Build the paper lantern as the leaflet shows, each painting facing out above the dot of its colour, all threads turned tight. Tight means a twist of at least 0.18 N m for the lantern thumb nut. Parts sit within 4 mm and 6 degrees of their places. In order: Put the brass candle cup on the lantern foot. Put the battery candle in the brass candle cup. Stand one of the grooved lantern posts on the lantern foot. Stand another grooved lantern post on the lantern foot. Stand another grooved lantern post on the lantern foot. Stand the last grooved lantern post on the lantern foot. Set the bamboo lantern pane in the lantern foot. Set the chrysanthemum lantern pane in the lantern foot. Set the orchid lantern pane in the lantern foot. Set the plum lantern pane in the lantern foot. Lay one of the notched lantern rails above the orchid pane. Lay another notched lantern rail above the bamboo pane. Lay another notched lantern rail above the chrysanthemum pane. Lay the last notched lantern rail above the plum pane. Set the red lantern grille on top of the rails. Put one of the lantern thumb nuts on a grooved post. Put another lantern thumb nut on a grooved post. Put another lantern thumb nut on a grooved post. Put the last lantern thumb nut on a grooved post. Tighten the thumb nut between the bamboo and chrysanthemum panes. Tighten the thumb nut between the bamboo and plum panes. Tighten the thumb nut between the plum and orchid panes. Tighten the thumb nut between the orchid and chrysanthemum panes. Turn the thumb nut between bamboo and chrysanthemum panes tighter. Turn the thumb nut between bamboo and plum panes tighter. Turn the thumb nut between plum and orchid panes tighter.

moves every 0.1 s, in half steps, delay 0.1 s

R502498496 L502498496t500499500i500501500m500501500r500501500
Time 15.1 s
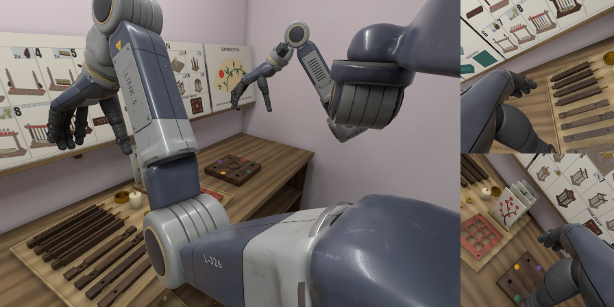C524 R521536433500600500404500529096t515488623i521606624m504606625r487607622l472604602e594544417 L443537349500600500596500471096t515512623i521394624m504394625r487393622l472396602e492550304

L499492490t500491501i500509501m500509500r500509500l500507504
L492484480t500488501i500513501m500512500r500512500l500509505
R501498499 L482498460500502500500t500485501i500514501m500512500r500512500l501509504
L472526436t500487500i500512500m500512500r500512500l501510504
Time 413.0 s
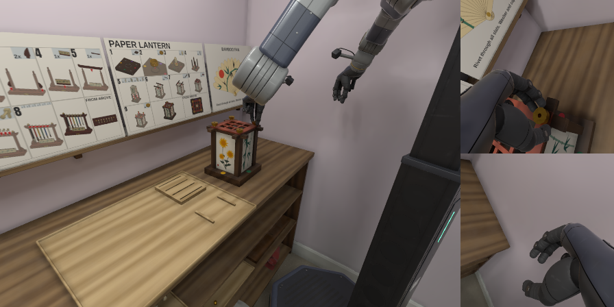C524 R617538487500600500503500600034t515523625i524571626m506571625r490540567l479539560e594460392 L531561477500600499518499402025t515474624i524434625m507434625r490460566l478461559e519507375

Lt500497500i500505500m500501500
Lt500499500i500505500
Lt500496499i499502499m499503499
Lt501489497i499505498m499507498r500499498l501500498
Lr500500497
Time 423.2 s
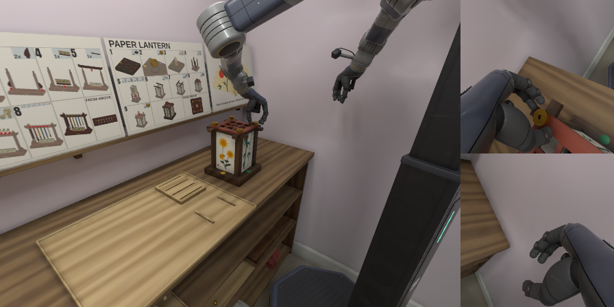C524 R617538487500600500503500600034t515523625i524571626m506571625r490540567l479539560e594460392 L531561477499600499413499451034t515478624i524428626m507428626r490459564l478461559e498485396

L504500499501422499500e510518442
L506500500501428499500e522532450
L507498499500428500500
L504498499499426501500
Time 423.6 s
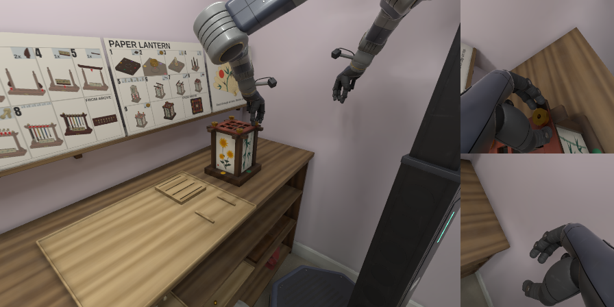C524 R617538487500600500503500600034t515523625i524571626m506571625r490540567l479539560e594460392 L531562477500600499456500410034t515478624i524428626m507428626r490459566l479461560e499489383

L503498500499424501500
L500498500501434501500
L500500500500464503500
hold
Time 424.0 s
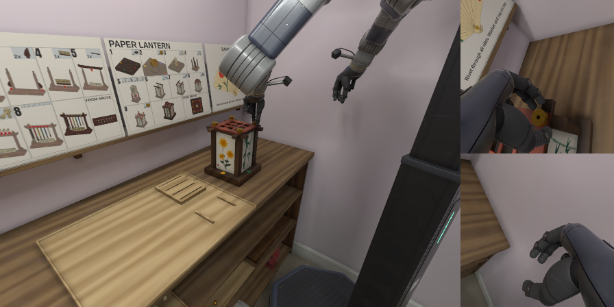C524 R617538487500600500503500600034t515523625i524571626m506571625r490540567l479539560e594460392 L532561477501600500507500400034t515478624i524428626m507428626r490459566l479461560e515504375

hold
hold
L500498497500500500500
L503498497t500498500i500505500m500503500
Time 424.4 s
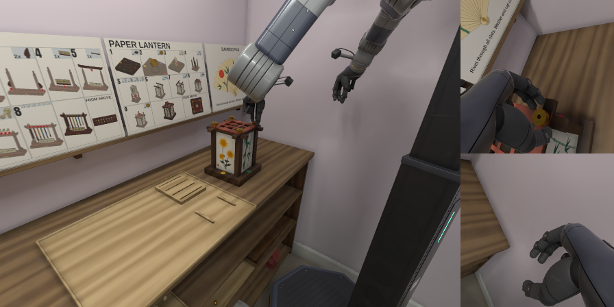C524 R617538487500600500503500600034t515523625i524571626m506571625r490540567l479539560e594460392 L531561477500600500512499401034t515478624i524428626m507428626r490459566l479461560e517506375

Lt500495500i500507500m500506500
Li500507500
Lt500496500i500507500m500506500
Lt500496500i500507500m500506500
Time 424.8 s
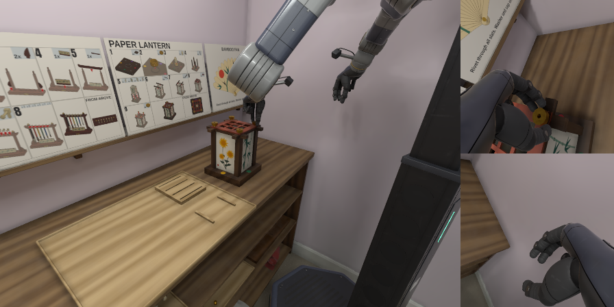C524 R617538487500600500503500600034t515523625i524571626m506571625r490540567l479539560e594460392 L531561477500600500512500401025t515474624i524435626m507433626r490459566l479461560e517506375

Lt500496500i500507499m500501499
Lt499500500i500508499
Lt500494498i499504498m500504498l500500499
Lt501487496i498506497m499508498r500500497l500500498
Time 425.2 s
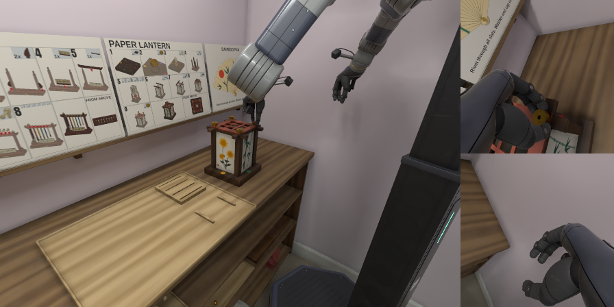C524 R617538487500600500503500600034t515523625i524571626m506571625r490540567l479539560e594460392 L531561477500600500512500401019t515472625i524441626m507435625r490459566l479461560e517506375

Ll501500497
Lt501486496i499507498m499507498r500500497
L501498499500512500500r500500497l501499497
L501498499500530500500
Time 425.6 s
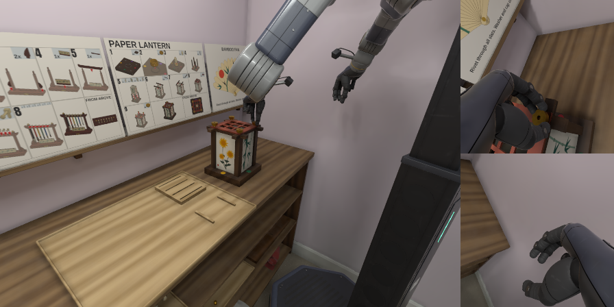C524 R617538487500600500503500600034t515523625i524571626m506571625r490540567l479539560e594460392 L531561477500600500511500401016t515471624i524441625m506437625r490459562l479461557e515505375

L503500497500548500500t501485496i498508497m500508497r500500497l500500498
L503500497500562500500t501483495i498509497m500509497r500499497l500500498
L501500499500568500500t501481494m500509496l500500498e423414546
L499500499500568500500i498510497m500510496r500499497l500499498
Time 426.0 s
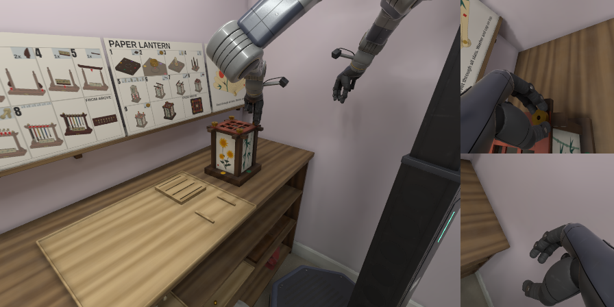C524 R617538487500600500503500600034t515523625i524571626m506571625r490540567l479539560e594460392 L532561477500600499479499402016t516470624i524442625m506438625r490459559l479461554e503494379

L500500500500568500500l500499498
L501500499500568500500r500499498
L501500499499576499500
L504500499499590499500r499499499l500499499
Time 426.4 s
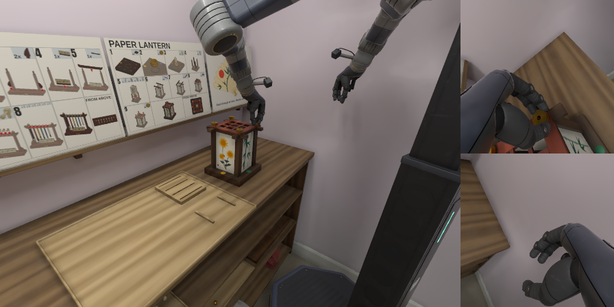C524 R617538487500600500503500600034t515523625i524571626m506571625r490540567l479539560e594460392 L531561477499600500434499425015t516470624i524442626m506438625r490458557l479459552e496484389

L504500499500602497500
L503500500501608499500e519482610
L504500502500610500500
L504498502499610501500
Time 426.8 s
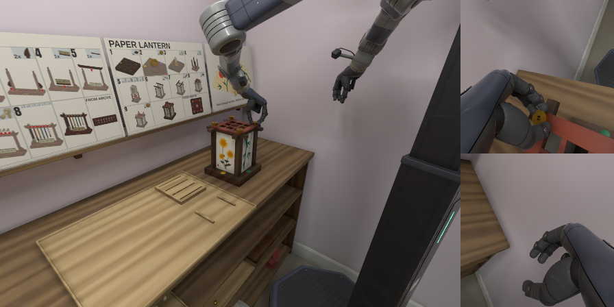C524 R617538487500600500503500600034t515523625i524571626m506571625r490540567l479539560e594460392 L531561477500600500401500489015t516471624i524442626m506438625r490457556l478458551e499483407

L506498500500610500500e553474611
L504500499500610500500t499480493i498509496m500509496
L504498499500610500500
L506498500499610501500t498481494e559478568
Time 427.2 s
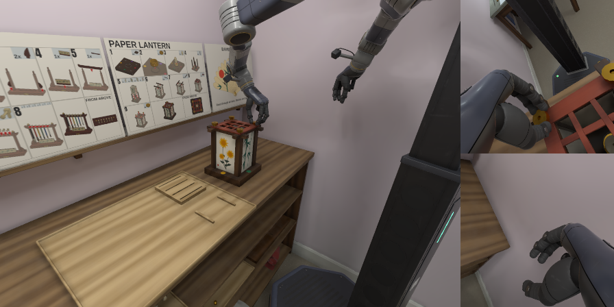C524 R617538487500600500503500600034t515523625i524571626m506571625r490540567l479539560e594460392 L531561477501600500425500566015t517471624i524442626m506439625r490457556l478458551e510478430

L506498500500594503500
L506498500500552503500
hold
L503498500500502500500
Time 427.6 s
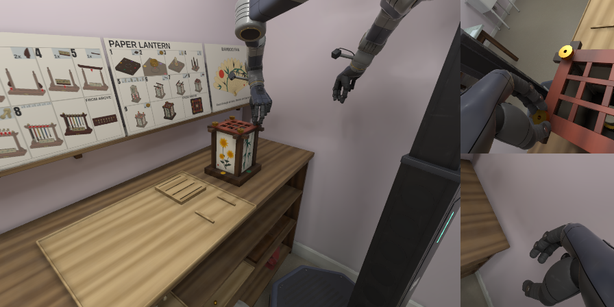C524 R617538487500600500503500600034t515523625i524571626m506571625r490540567l479539560e594460392 L531561477500600500478500598015t517470624i524441625m506438625r490457556l478458551e518475440

hold
hold
hold
Lt498489497i499506498m500506498
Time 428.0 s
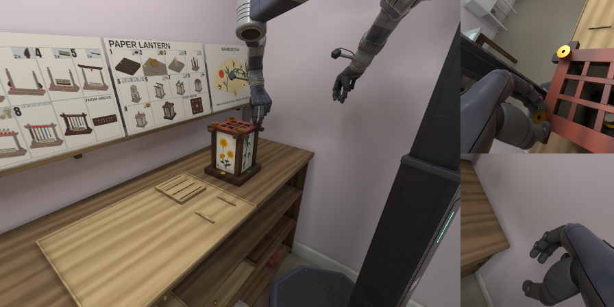C524 R617538487500600500503500600034t515523625i524571626m506571625r490540567l479539560e594460392 L531561477501600499479501598015t516470624i524441625m506438625r490457556l478458551e518475440

L504498499501496501500t500498500i500501500m500501500
L504498499501488501500t500501500i500499500m500499500
L504500499501472501500t500502500i500498500m500498500
L504500499500442500500t500503499i500497499m500497499e481508479
L501500499500412500500t499506500i500491500m500494500r500501501l500501501
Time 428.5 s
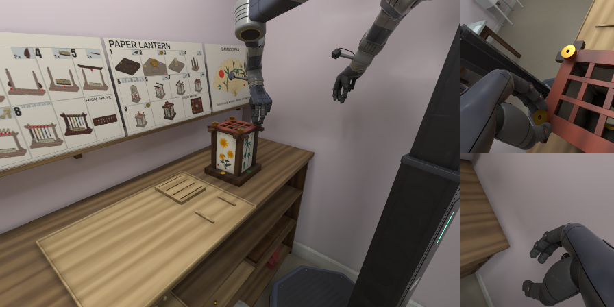C524 R617538487500600500503500600034t515523625i524571626m506571625r490540567l479539560e594460392 L531561477500600500469500595020t517472624i524439626m506436626r490457556l478458551e517475439

L500500497499398501500t499507500i500488500m500494500r501503503
L500500497500396500500t499505500i499492500m500495500r500502506l501502505e445518423
L500498497501398501500t499500500l501501504
L502498496501398501500i500501500r500500503
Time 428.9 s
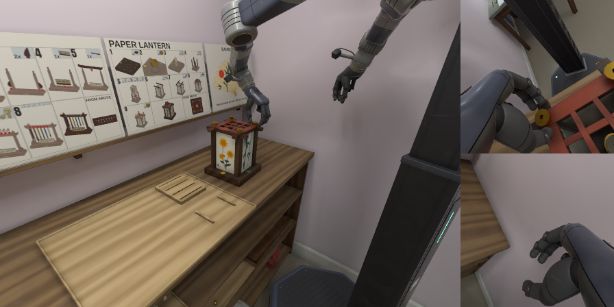C524 R617538487500600500503500600034t515523625i524571626m506571625r490540567l479539560e594460392 L531562477500600500414500551035t516479624i524428626m506430625r490460559l478460553e507479426

L503498497500396500500r500500502l500500502e461524392
L504498499500396500500r500500502
L504498499500396500500r500500502l500500502e481514396
L501500499501400501500r500500502
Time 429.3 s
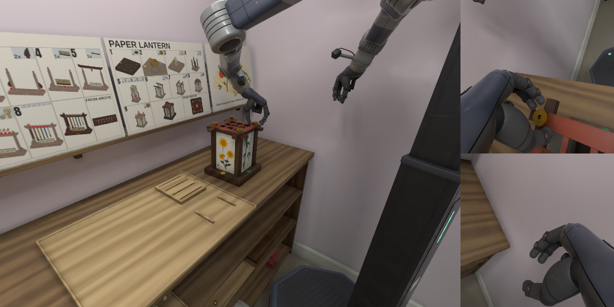C524 R617538487500600500503500600034t515523625i524571626m506571625r490540567l479539560e594461392 L531561477500600499403500475034t515478624i524429625m506428625r490460563l478461557e498484403

L501500499501412501500r500500502l501500502
L506498500500426500500r500500502
L506498500500432500500e508514458
L504500499500434500500l500500501
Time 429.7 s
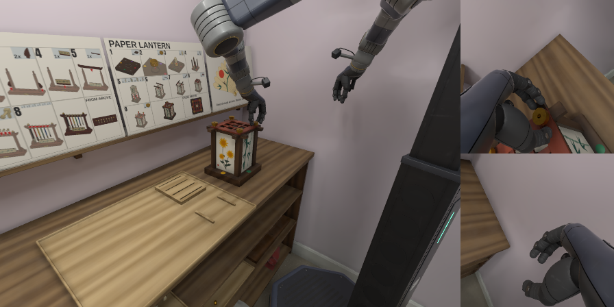C524 R617538486500600500503500600034t515523625i524571626m506571625r490540567l479539560e594461392 L531561477500600499440499420034t515478624i524429625m506428625r490460565l479461559e496484388

L504500499500434500500e543558455
L504498499500434500500
L501496501501454501500
L500498500
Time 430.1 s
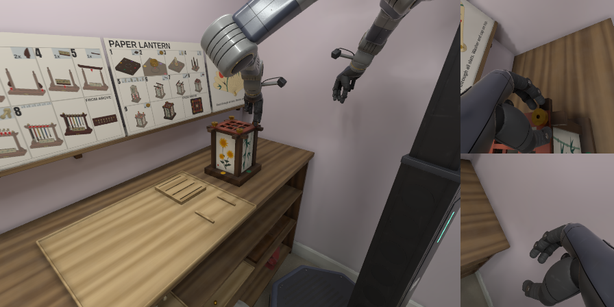C524 R617538487500600500503500600034t515523625i524571626m506571625r490540567l479539560e594461392 L532561477501600499485500401034t515478624i524429625m506428625r490460566l479461560e505496378

L500500500499496501500
L501502499
hold
hold
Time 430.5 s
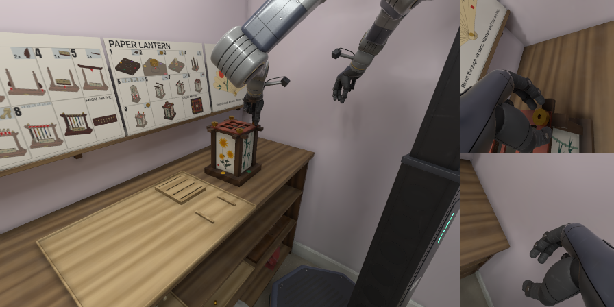C524 R617538487500600500503500600034t515523625i524571626m506571625r490540567l479539560e594460392 L531561477500600500494500400034t515478624i524429625m506428625r490460566l479461560e508499377

hold
Lt500495500i500505500m500505500
hold
Li500506500m500505500
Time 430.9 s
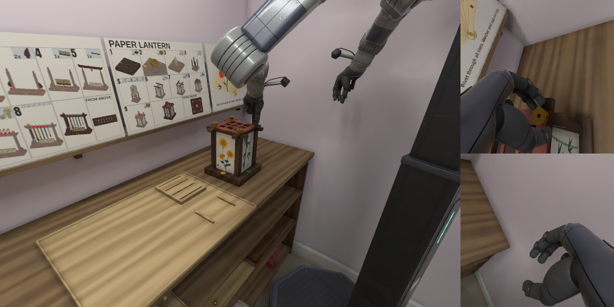C524 R617538487500600500503500600034t515523625i524571626m506571625r490540567l479539560e594460392 L531561477500600499494499400032t515477624i524430626m506430625r490460566l479461560e508499377

Lt500496500i500506500m500505500
Lt500496500i500506500m500505500
Lt500496500i500506500m500502500
Lt500498499i499502499
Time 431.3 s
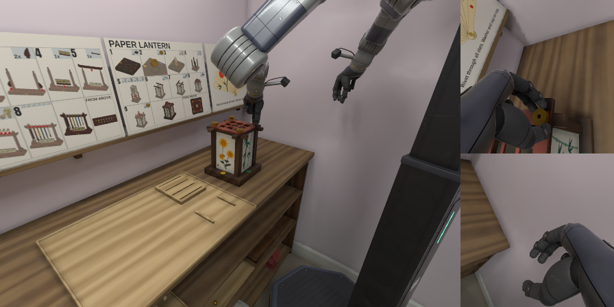C524 R617538487500600500503500600034t515523625i524571626m506571625r490540567l479539560e594460392 L531561477500600499494499400021t515472624i524437626m506435626r490460566l479461560e508499377

Lt501490497i499505498m500505498r500500498l500500498
Lt501485496i498506498m500507497r500500497
Lt501486496i499507498r500500497l501500497
L503498500500506500500m499507497r500500497
L503498500500522500500r500500497l501499498
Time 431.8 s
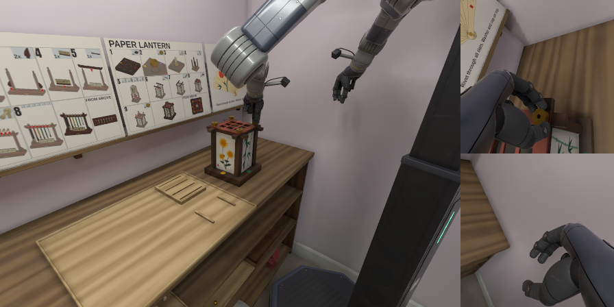C524 R617538487500600500503500600034t515523625i524571626m506571625r490540567l479539560e594460392 L531561477500600499494499400018t516470624i524439626m507436625r490460563l479461557e508499377

L503500500500538500500r500500497l501499498
L501500499500552500500
L501500499500562500500r500499497l500500498
L500498500500564500500t500485496i498507498m501508497l500500498
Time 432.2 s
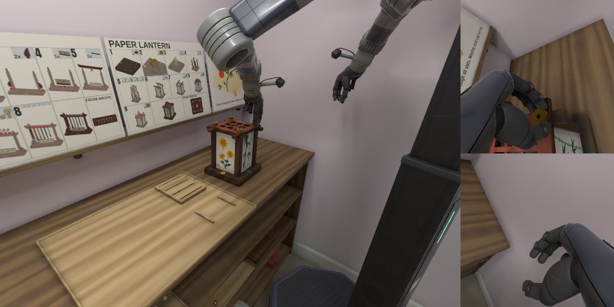C524 R617538486500600500503500600034t515523625i524571626m506571625r490540567l479539560e594460392 L531562477500600499467499405017t516470624i524440625m505436625r490460560l479460555e499489382

L501498501500570500500t500483495i498508497m500509497r500499497l500500498
L503498500501576499500t500481494i498509497m500510497l500499498
L504498499501582499500r500499498
L504498499500594500500e513498583
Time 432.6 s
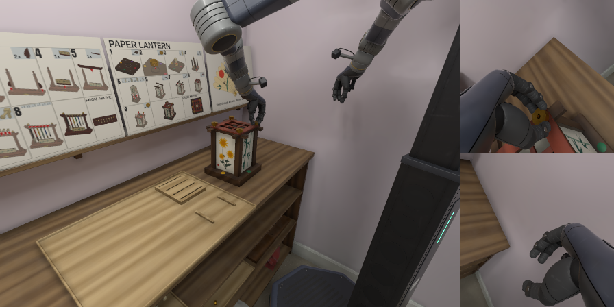C524 R617538487500600500503500600034t515523625i524571626m506571625r490540567l479539560e594461392 L531562477500600499424499435017t516470624i524440625m505436625r490459557l479459552e496484392

L504500499499604499500t499482494m500510496r499499499l500499499
L504500502499608499500e530478616
L506498500500608500500
L504498499500610500500
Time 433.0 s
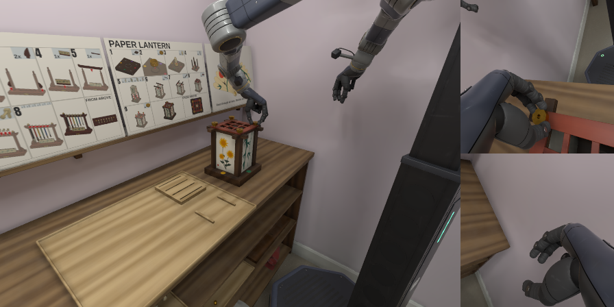C524 R617538487500600500503500600034t515523625i524571626m506571625r490540567l479539560e594461392 L531562477500600500400500504017t516470624i524440625m505437625r490458556l478458551e500482412

L506498497500610500500e559476603
L504498499499610501500
L504498499500596503500
L504498499499554501500
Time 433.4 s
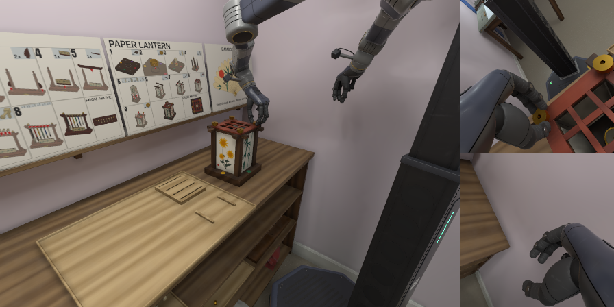C524 R617538487500600500503500600034t515523625i524571626m506571625r490540567l479539560e594460392 L531562477501600500435501576016t516470624i524440625m505437625r490458556l478458551e512477433

L504498499499518501500
Lt497482494r500499500
hold
Lt498488496i499506498m500506497
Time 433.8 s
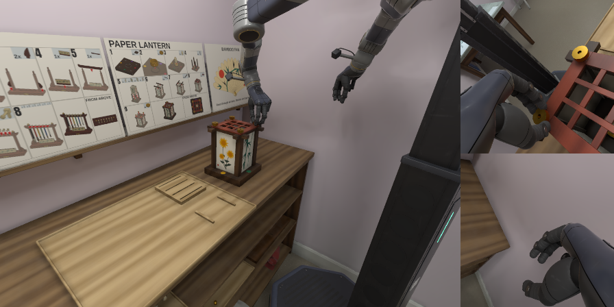C524 R617538487500600500503500600034t515523625i524571626m506571625r490540567l479539560e594460392 L531562477501600499455501589016t516470624i524439625m505437625r490458556l478458551e516476437

L503498497501498501500t500497499i500501499m500502499r500501500
L503498497501494501500t501501500i500499500m500499500
L503498497501486501500t501502500i500498500m500498500
L503498497500468500500t500503500i500497500m500497500e486502488
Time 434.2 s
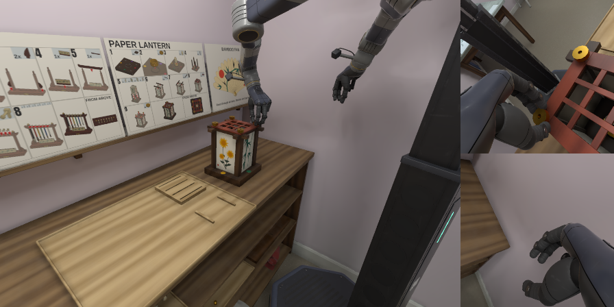C524 R617538487500600500503500600034t515523625i524571626m506571625r490540567l479539560e594460392 L531561477500600500453500588019t516471624i524438625m505436626r490458556l478458551e515476437

L501500499499436501500t500505500i500493500m500495500r500500501l500500501
L501500499499410501500t499507500i499491500m500494500r500501502l500502504e454514441
L500500497500400500500t499506500i499494500m501496500r500501506l500501503
L500498497501398501500t499502500l500501504e448520404
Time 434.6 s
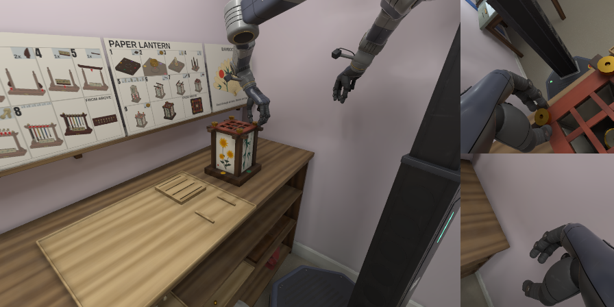C524 R617538487500600500503500600034t515523625i524571626m506571625r490540567l479539560e594461392 L531562477500600499420500560031t516477624i524431625m505430626r490459557l478459552e509478429

L502498496501398501500t499499500l500500503
L503498497500400500500r500500502l500500503e467522392
L503500500501400499500r500500502l501502503
L501500499501402501500r500500502l501501503e482510406
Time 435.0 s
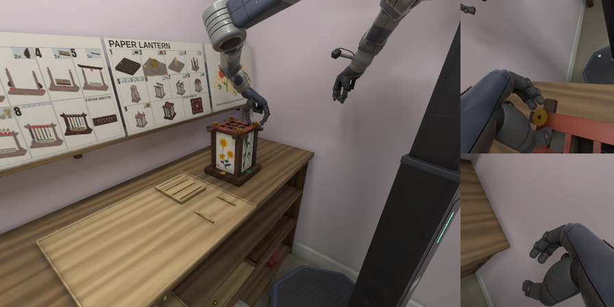C524 R617538486500600500503500600034t515523625i524571626m506571625r490540567l479539560e594460392 L531561477500600499401500487035t515478624i523429625m506429626r490459562l478459557e499483407

L503498500501410501500r500500502l501501502
L503498500500418500500r500500502
L504498499500426500500e496500455
L503498497500432500500e506514459
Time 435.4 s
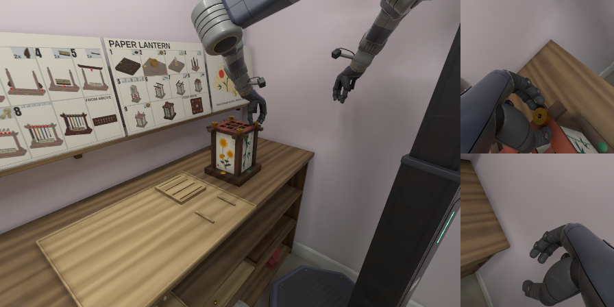C524 R617538487500600500503500600034t515523625i524571626m506571625r490540567l479539560e594461392 L531562477500600499437499422034t515478624i523429625m506429626r490460565l479461559e496484388

L506498497500436500500
L507500499500434500500e544560457
L504500502501430501500
L501498501501428501500
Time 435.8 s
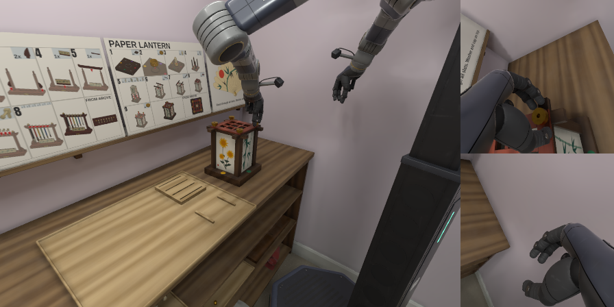C524 R617538487500600500503500600034t515523625i524571626m506571625r490540567l479539560e594460392 L532562477501600499482500402034t515478624i523429625m506429626r490460566l479461559e505496378

L500498500500446503500
L499498499499474501500
hold
hold
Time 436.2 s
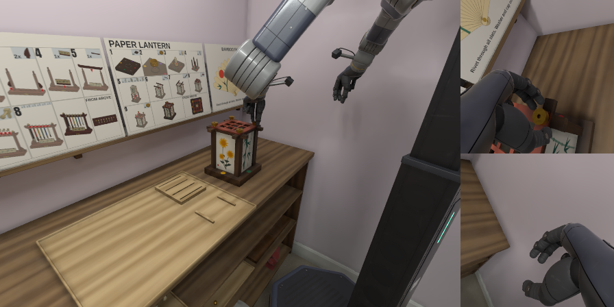C524 R618538486500600500503500600034t515523625i524571626m506571625r490540567l479539560e594460392 L532561477501600500513500401034t515478624i523429625m506429626r490460566l479461559e515505375

hold
hold
Lt500496500i500505500m500506500
hold
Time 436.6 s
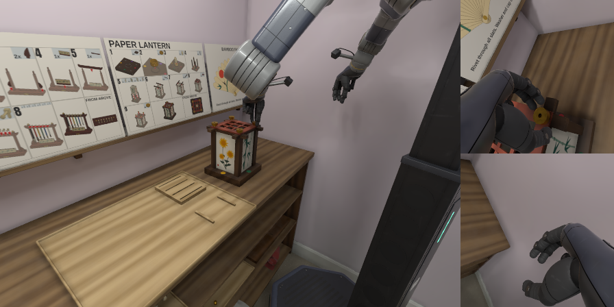C524 R617538487500600500503500600034t515523625i524571626m506571625r490540567l479539560e594460392 L531561477501600500513500401034t515478624i523429625m506429626r490460566l479461559e515505375

L503500500t500496500i500505500m500506500
Lt500497500i500505500m500506500
Lt500497501i500505500m500506500
Lt500497500i500505500m500500499
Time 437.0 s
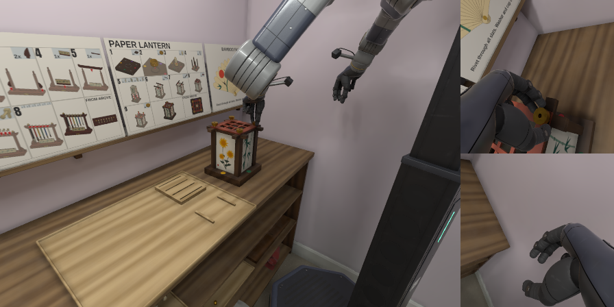C524 R617538487500600500503500600034t515523625i524571626m506571625r490540567l479539560e594460392 L531561477500600500513500401023t515473624i523435626m506435626r490460566l479461559e515505375

Lt500501500i500505500
Lt500498499i500502499m500502499
Lt500490498i499504499m500507499r500500499l500500499
Lt501484496i499506498m500509498r500500497l501500497
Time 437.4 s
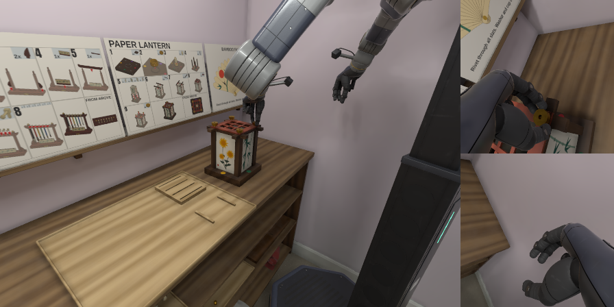C524 R617538487500600500503500600034t515523625i524571626m506571625r490540567l479539560e594460392 L531561477500600500513500401020t515473624i524439626m506437625r490460566l479461559e515505375

L503498500500504500500t501484496i499507498
L503498500500518500500m499509497r500500497l501499497
L504500499500534500500r500500497l501500497
L504500499500550500500t501484495i499507497m499509496l500500498
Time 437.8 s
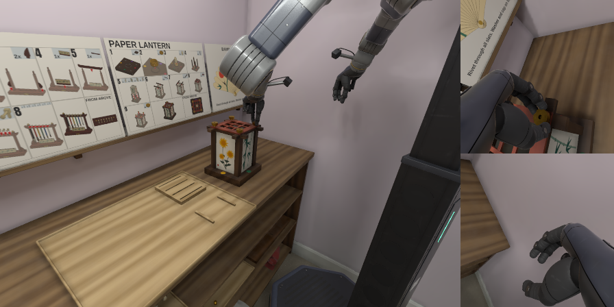C524 R617538487500600500503500600034t515523625i524571626m506571625r490540567l479539560e594460392 L531561477500600500504500400017t515471624i524439625m506438626r490460562l479460556e513503376

L504500499500560500500r500500497l500500498
L501500499500562500500t501483495i499507498l500500498
L501500499500562500500t501481494i499508497m500510496r500499497l500499498
L501500499500562500500t500480494i498509497l500499498
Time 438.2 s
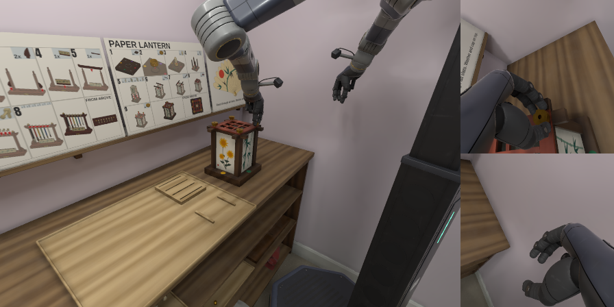C524 R617538487500600500503500600034t515523625i524571626m506571625r490540567l479539560e594460392 L531562477500600499461499408017t516471624i524439625m506439625r490460559l479460553e497486384

L501500499500564500500
L504498499499574499500r500499499l500499499
L504498499500586497500i499509497
L504500499501594499500
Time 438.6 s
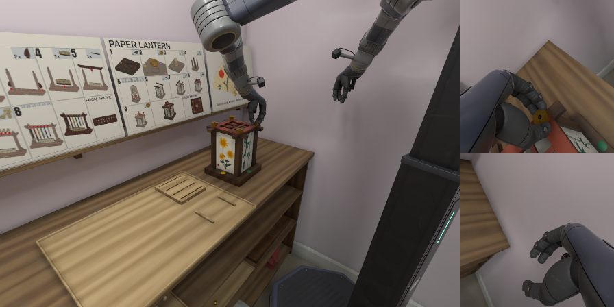C524 R617538487500600500503500600034t515523625i524571626m506571625r490540567l479539560e594461392 L531562477499600499420499440016t516471624i523440625m506439625r490458557l478459551e495482393

L503500500500596500500r499499499e518490594
L503498500500596500500
L504498499500596500500e534480605
L504498499500596500500
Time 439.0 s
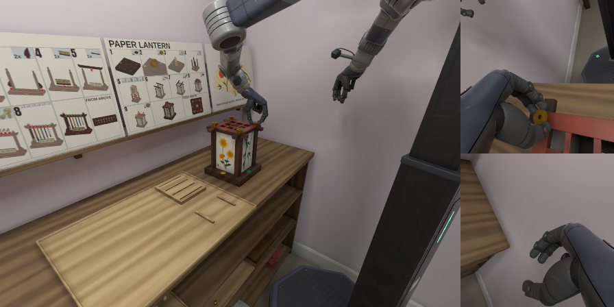C524 R617538487500600500503500600034t515523625i524571626m506571625r490540567l479539560e594461392 L531562477500600500400500508016t516471624i524440625m506439625r490458556l478459551e500481411

L504498499500596500500
L504498499500596500500e556480587
L504498499499592501500
L503498500500560503500t498480493m500511495r500499500
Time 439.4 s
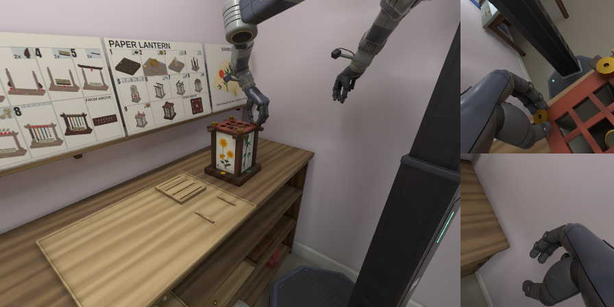C524 R617538487500600500503500600034t515523625i524571626m506571625r490540567l479539560e594460392 L531562477501600500430501572016t517471624i524439625m506439625r490458556l478459551e510477430

L503498500501524501500
hold
hold
hold
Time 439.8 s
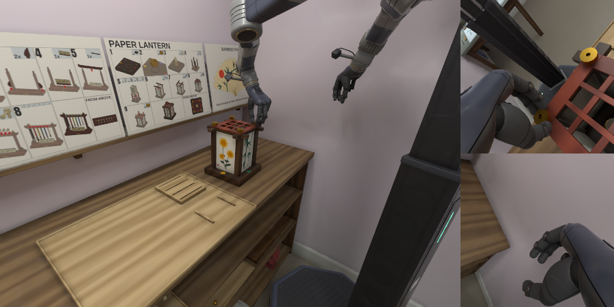C524 R617538487500600500503500600034t515523625i524571626m506571625r490540567l479539560e594460392 L531562477501600500445500583016t517470624i524439625m507439625r490457556l478459551e514476436

hold
Lt498489497i499505498m499506497
Lt500499500i500501500m500501500
Lt500501500i500499500m500499500
Lt500502500i500498500m500497500
